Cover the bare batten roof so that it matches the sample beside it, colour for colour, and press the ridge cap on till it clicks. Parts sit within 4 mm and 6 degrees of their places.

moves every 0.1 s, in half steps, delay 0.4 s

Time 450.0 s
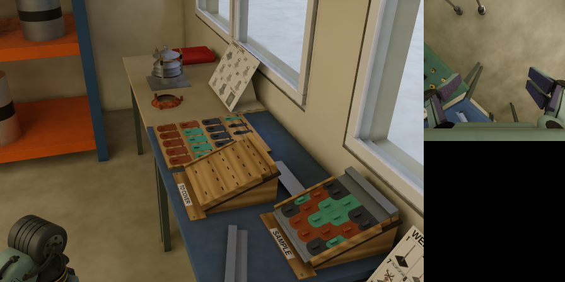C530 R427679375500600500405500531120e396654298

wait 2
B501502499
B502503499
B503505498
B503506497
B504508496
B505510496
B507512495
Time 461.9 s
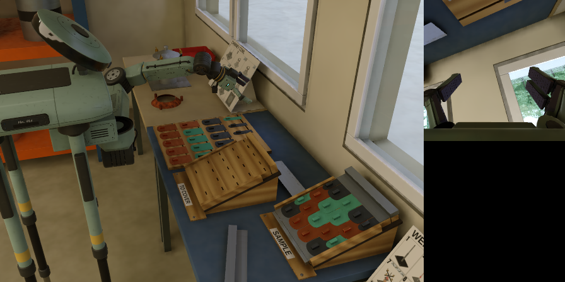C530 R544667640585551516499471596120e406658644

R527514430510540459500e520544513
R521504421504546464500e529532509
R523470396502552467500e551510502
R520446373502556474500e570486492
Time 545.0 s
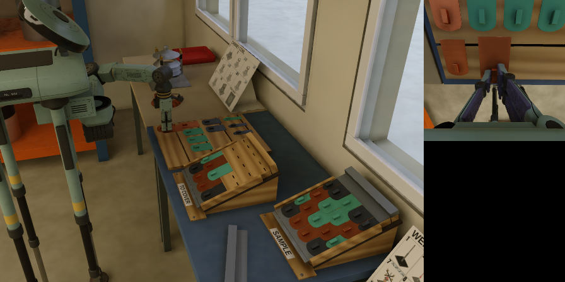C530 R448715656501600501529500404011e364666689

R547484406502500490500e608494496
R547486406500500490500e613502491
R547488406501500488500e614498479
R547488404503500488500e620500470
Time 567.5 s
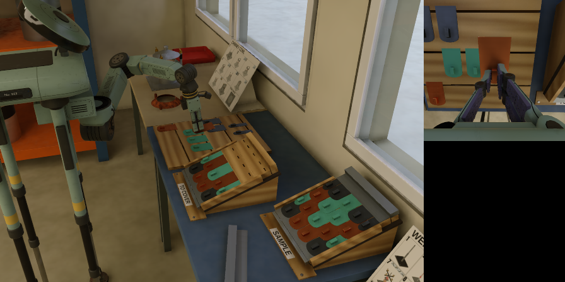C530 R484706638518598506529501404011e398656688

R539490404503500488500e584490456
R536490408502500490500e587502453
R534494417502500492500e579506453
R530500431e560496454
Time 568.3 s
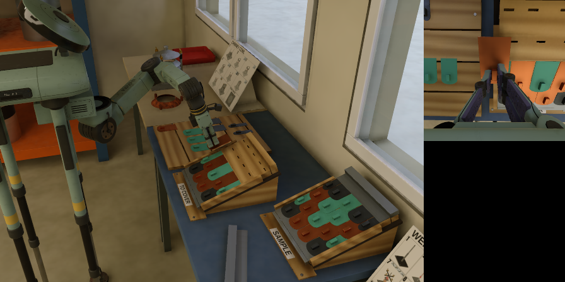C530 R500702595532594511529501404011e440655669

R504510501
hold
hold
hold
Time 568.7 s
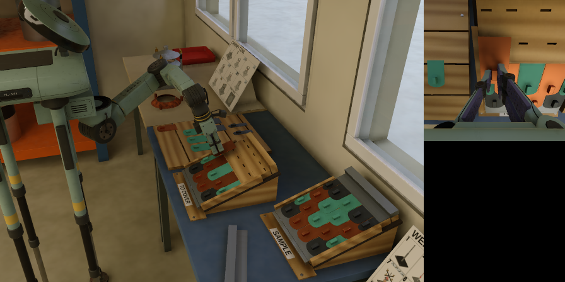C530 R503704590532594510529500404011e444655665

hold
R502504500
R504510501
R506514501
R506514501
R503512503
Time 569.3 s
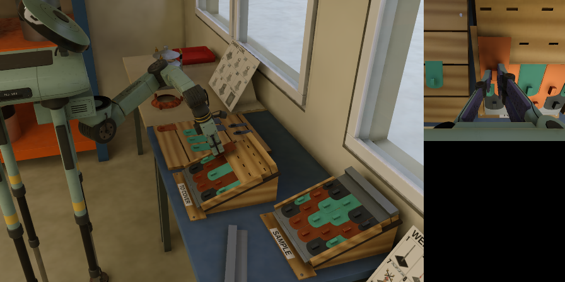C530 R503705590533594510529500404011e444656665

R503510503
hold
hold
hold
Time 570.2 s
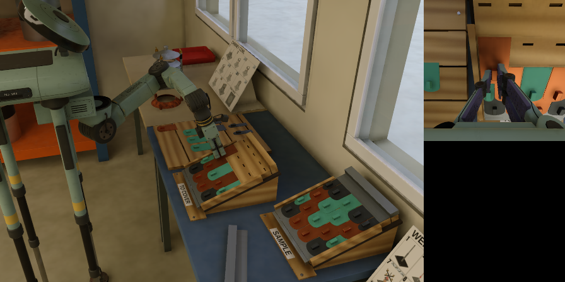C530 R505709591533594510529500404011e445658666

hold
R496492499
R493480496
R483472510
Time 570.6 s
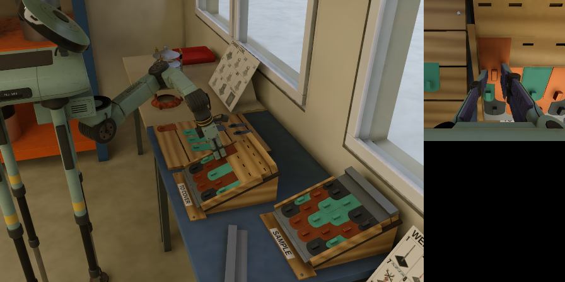C530 R505709591533594510529500404026e445658666

R471470534499500504500
R459480562498500510500
R454500584496500518500
R453516594493498523500
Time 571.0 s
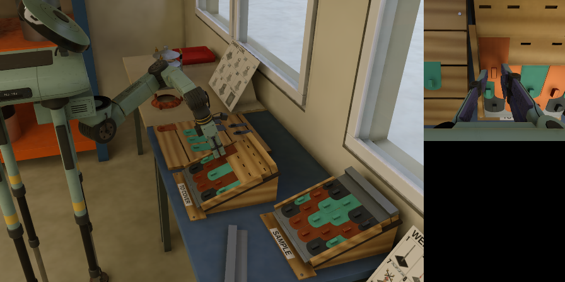C530 R503706590533594510528500404026e445657665

R454526600492498525500e433546556
R457532597495500523500e437548549
R459540595495500523500e435540542
R464542582495500521500e434508530
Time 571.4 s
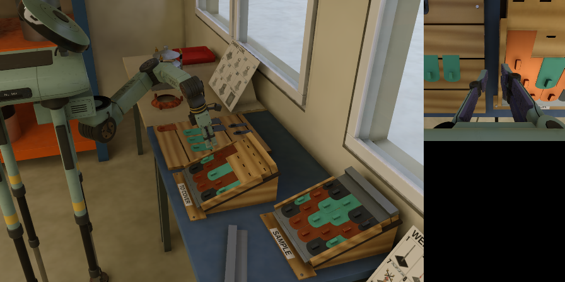C530 R493704608522597507529500404026e430660678

R469544573496500518500e442502521
R477540554497500512500e461514516
R485540538
R491534522
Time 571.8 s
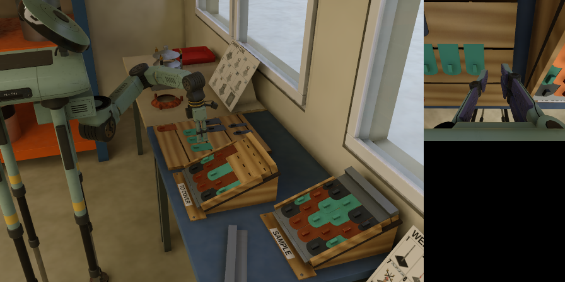C530 R485712628506600502529500404026e416667687

R496528509
R500518502
hold
hold
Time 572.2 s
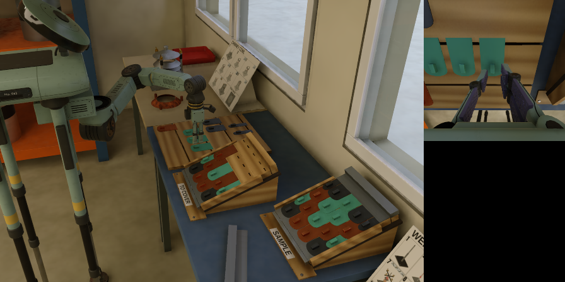C530 R481720637500600500529500404026e410670690

hold
R500506500
R500514500500500502500
R500518498
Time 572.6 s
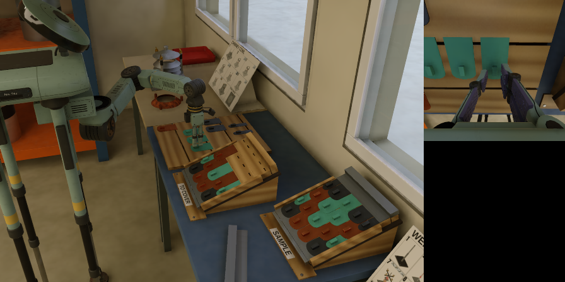C530 R481723637500600500529500404026e409672690

R502518499
R500516500
R500512500
hold
hold
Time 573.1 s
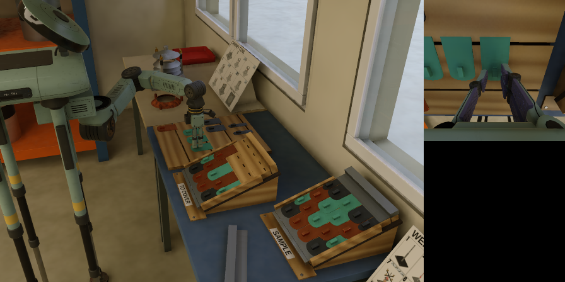C530 R481725637500600500529500404026e409673691

hold
R500500500500500500474
hold
hold
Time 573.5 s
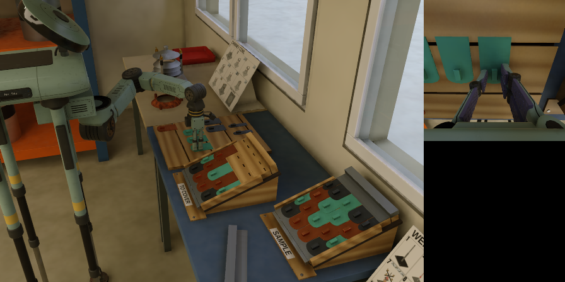C530 R481728637500600500529500404026e409674691

hold
hold
hold
R500492500
R500478500
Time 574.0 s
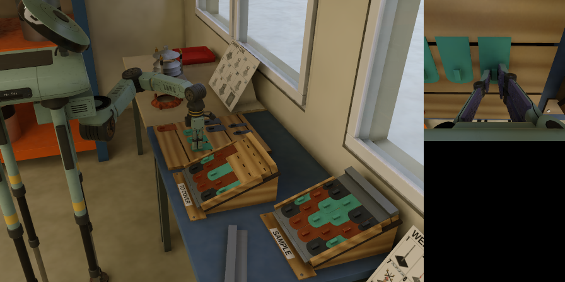C530 R481728637500600500529500404012e409674691

R500460498
R501442494
R510430476500500498500
R521428447502500492500
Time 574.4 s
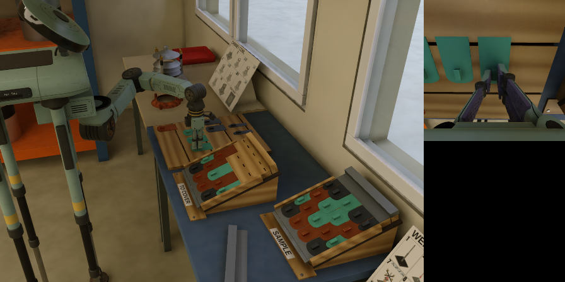C530 R481727637500600500529500404011e409673690

R527436426505500489500
R532448415505500487500
R533460409504502482500
R536468406505502481500e561468457
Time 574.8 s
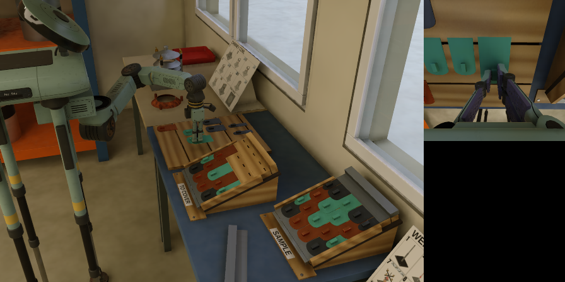C530 R483713633501600500529500404011e413665687

R537474402505500481500
R540480400504500482500e574484445
R541486403504500482500e581500443
R540492407504500482500e572494439
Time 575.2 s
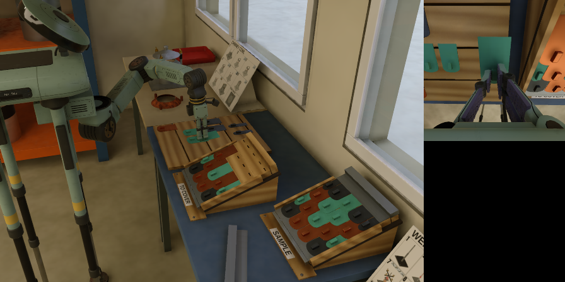C530 R490703614513599504528501404011e426655678

R539498413504500484500e566498437
R534506424503500488500e562518445
R531516439500502492500e552522455
R526524461e534518469
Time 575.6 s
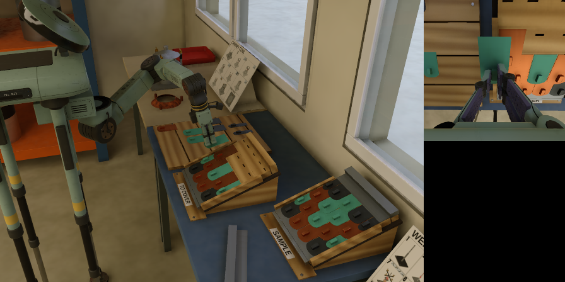C530 R498699593525596508529501404011e443652665

R520524478e519510482
R512522493500500500500e510510492
R506516501
hold
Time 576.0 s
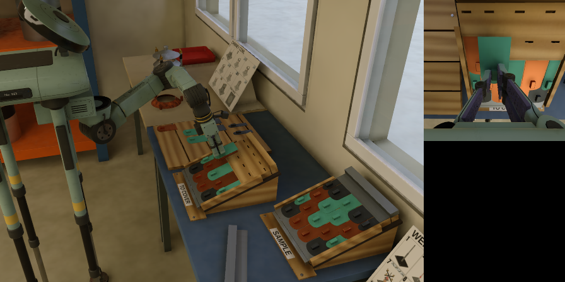C530 R505701577532594510528500404011e454656654

hold
hold
hold
hold
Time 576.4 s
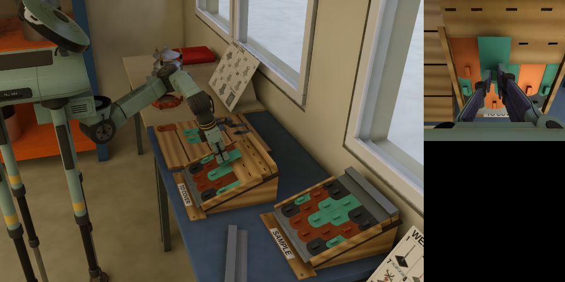C530 R507705576532594510528500404011e455657653

R502504500
R504510499
R504514499
R504514501
R503512503
R504510501
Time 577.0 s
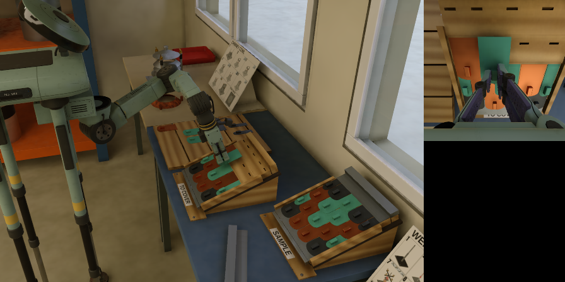C530 R508705576532594510528500404011e455657654

R504506501
hold
hold
hold
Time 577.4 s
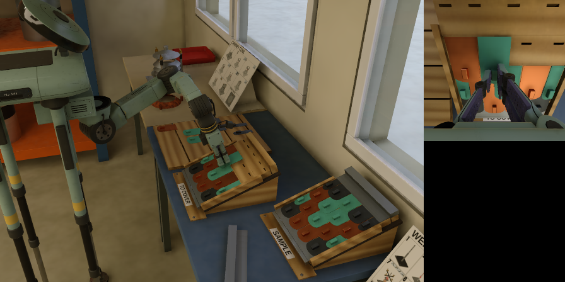C530 R508708576532594510528500404011e455659654

R498500500500498500515
hold
R500500500
hold
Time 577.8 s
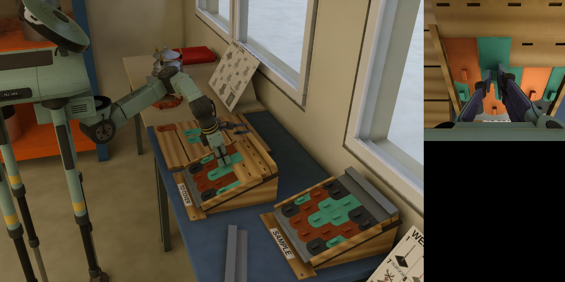C530 R509709576532594510528500404011e456659654

hold
hold
R498492500
R492480498
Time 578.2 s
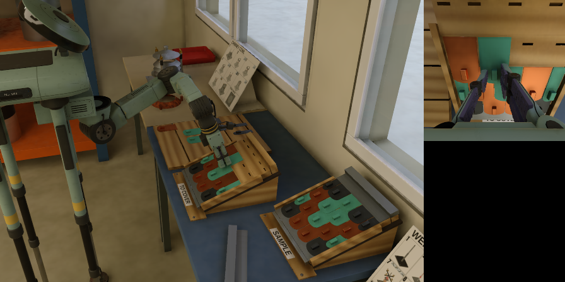C530 R509709576532594510529500404026e456659653

R484470509
R474466531
R465474555497500503500
R459488579496500509500
R458502593497500514500
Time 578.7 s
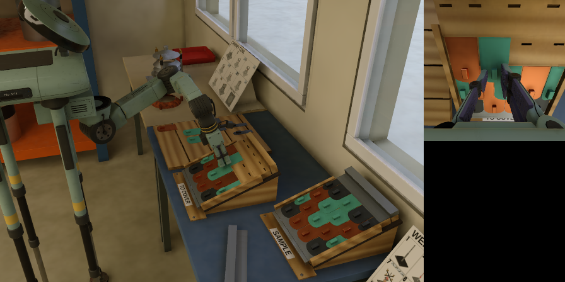C530 R508707576532594510529500404026e455658653

R458510599497500514500
R458514599496500516500e433538569
R460518600496500516500e433542560
R463522596496500516500e422518552
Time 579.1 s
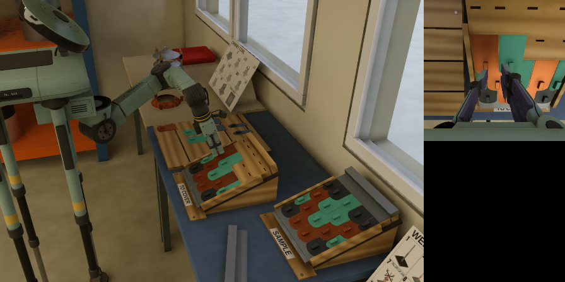C530 R500702590529595508529499404026e443658668

R463524598496500516500e411500545
R463524598496500516500
R463528596496500516500
R466530593497500514500e422502525
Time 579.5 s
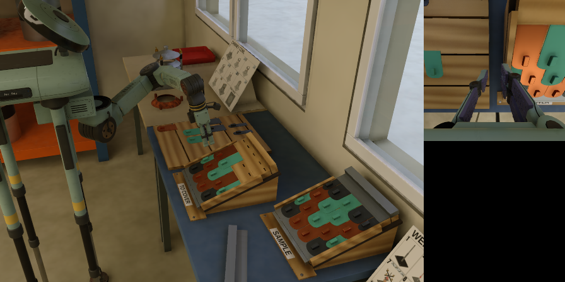C530 R492704608520598505529499404026e432665679

R467532591497500514500e426498520
R470528583497500512500e441514517
R475530574498500508500
R478530559501500504500
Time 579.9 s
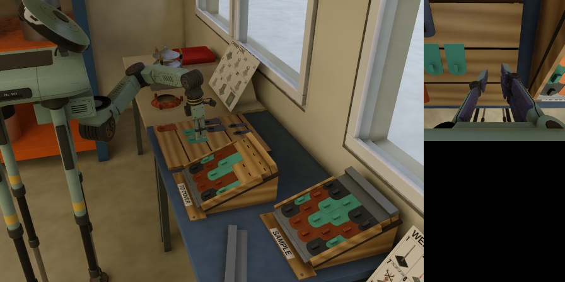C530 R484710630509600502528499404026e414668688

R484528543
R492524527
R497522514
R499516504
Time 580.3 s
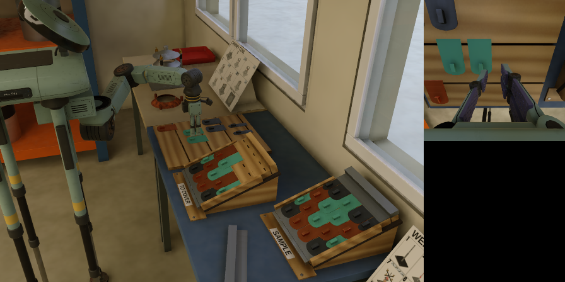C530 R477717650501600499528499404026e397671693

hold
hold
R500500500
hold
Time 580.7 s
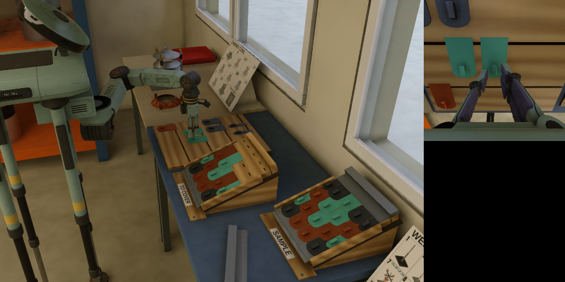C530 R476722655500600500528500404026e395674693

R500504500
R500510500
R500516500
R500520500
R500518500
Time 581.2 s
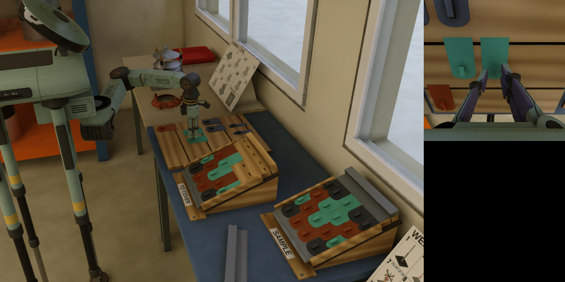C530 R476723655500600500528500404026e395674693

R500512500
R500508500
hold
hold
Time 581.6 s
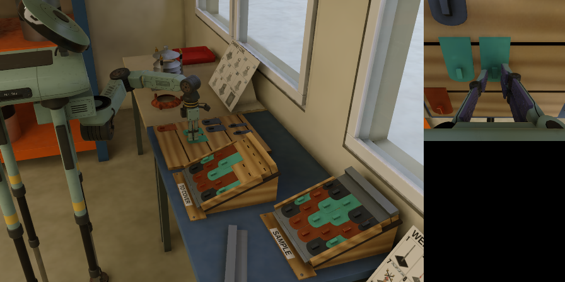C530 R476727655500600500528500404026e394676694

hold
R500500500500498502474
hold
R500500500500500500500
hold
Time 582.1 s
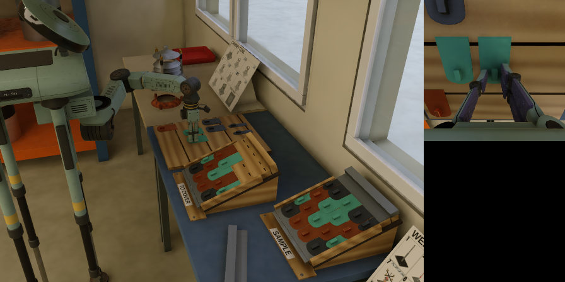C530 R476728655500600500528500404026e394676694

hold
hold
R500492500
R500478500
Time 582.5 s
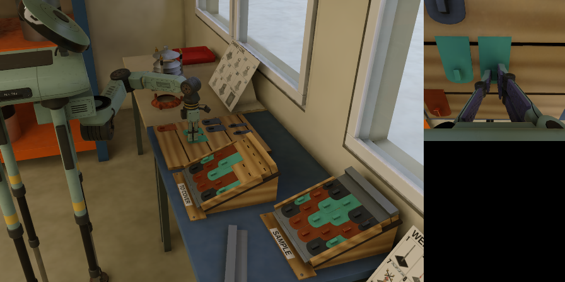C530 R476728655500600500529500404012e395676694

R501462494
R504448484
R513442464
R521446437500500498500
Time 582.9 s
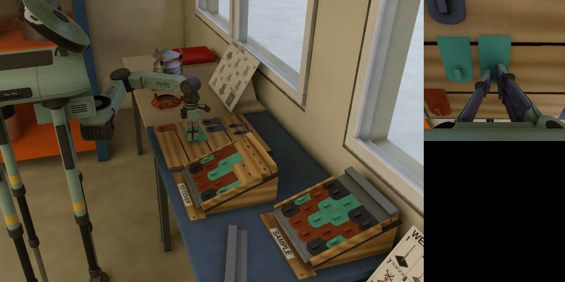C530 R476726655500600500529500404011e395675693

R527454418501500494500
R530460408502500490500
R530464406503500488500
R530468404503500488500e564470472
